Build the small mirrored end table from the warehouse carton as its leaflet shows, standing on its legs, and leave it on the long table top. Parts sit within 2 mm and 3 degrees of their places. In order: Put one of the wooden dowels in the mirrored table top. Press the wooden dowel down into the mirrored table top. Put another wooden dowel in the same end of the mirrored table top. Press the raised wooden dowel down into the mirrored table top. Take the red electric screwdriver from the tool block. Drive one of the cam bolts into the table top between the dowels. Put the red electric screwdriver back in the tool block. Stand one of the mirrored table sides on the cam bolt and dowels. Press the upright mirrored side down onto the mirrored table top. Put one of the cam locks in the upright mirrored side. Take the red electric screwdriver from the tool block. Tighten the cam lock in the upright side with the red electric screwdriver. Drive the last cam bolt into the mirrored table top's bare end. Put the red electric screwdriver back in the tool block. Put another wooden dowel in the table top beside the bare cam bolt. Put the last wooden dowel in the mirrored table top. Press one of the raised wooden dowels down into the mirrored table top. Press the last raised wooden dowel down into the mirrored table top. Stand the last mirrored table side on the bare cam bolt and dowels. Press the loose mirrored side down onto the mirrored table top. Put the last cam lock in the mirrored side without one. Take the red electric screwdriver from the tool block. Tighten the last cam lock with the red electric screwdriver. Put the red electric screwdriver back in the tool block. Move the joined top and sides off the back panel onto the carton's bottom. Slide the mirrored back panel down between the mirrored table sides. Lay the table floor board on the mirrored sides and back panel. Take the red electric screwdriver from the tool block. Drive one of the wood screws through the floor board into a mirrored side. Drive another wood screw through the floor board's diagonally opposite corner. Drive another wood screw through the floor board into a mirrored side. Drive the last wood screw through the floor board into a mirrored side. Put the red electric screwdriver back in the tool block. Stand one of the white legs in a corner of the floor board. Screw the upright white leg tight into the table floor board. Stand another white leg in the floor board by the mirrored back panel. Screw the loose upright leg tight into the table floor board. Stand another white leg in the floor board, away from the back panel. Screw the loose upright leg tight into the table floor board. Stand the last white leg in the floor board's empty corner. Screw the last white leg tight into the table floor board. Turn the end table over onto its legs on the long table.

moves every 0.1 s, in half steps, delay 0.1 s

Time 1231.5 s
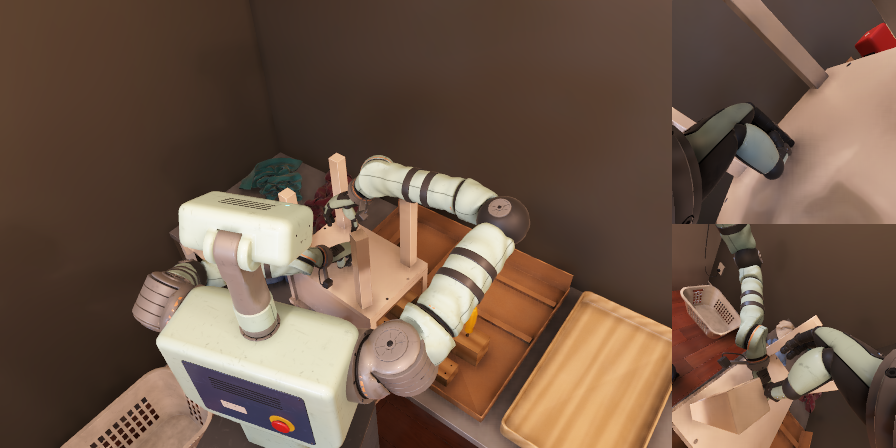C543 R484718479501600500413500549053t510510605i518575605m503576606e561668421 L485781507533591527430542443000t517463568i514457605m505464563e383742467

R516500459500486500500t501491499
R496498458500486500500t503493500
R479498465498486499500t504496500
R467498477498486499500t505499501 Li500499500
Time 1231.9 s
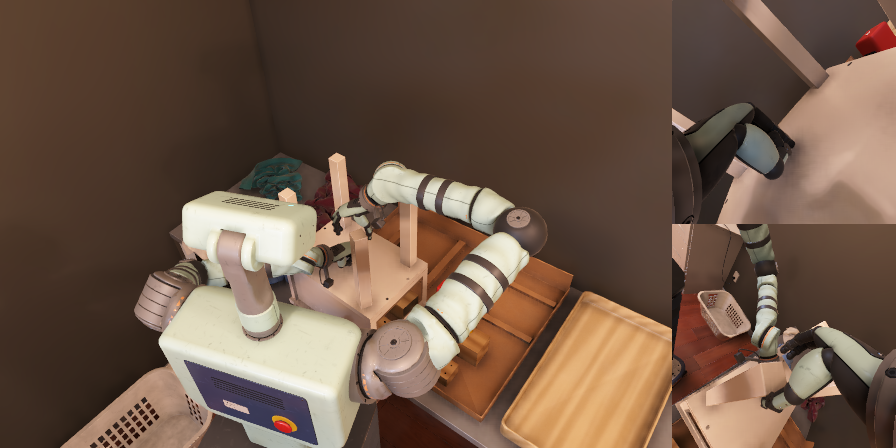C543 R487719472501600501409500541063t508500603i518575605m503576606e564669418 L485780507532591527430542442000t517463568i514458605m505464563e383742467

R462498492499486502500t505502501
R463498506499486502500t504504501
R470500521500486500500t501507501
R484500532500486500500t498508501e476508526
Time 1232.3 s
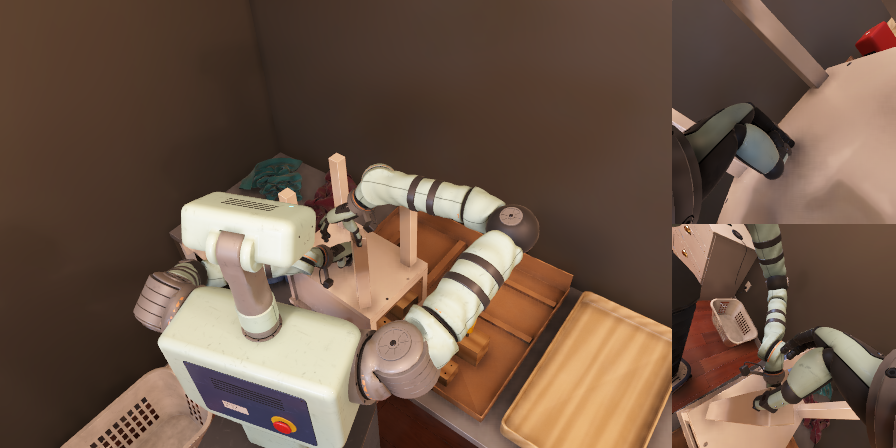C543 R480718469500600500405500530068t516496604i518575605m503576606e561670422 L485780507532591527430542442000t517463568i514457605m505464563e383742467

R501500538500486500500t495508500
R519500534500486500500t491504500 Li500501499
R536502522500486500500t490499499
R546502507502486501500t492494499 Li500502499
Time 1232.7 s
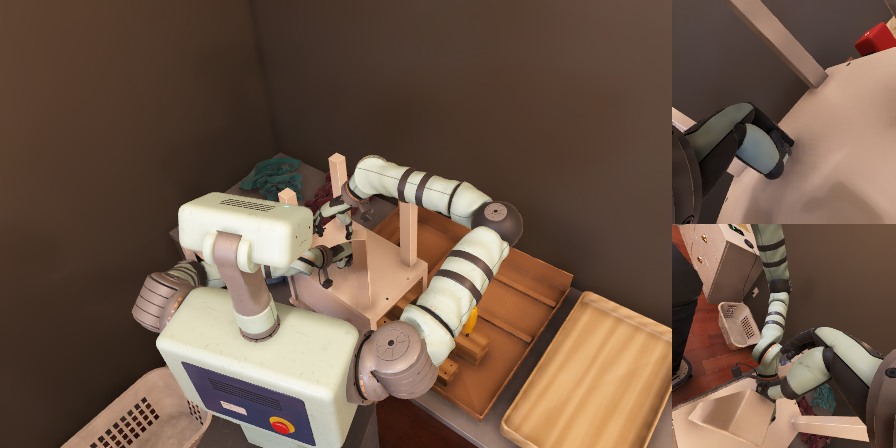C543 R478718475501600500402501520053t517510605i518575605m503576606e557672426 L485781507533591527430542443000t517463568i514456606m505464563e383743467

R544500488502486501500t497491499
R533500469500486500500t500490500 Li500501499
R516500459500486500500t503492500
R498498459500486500500t505495500
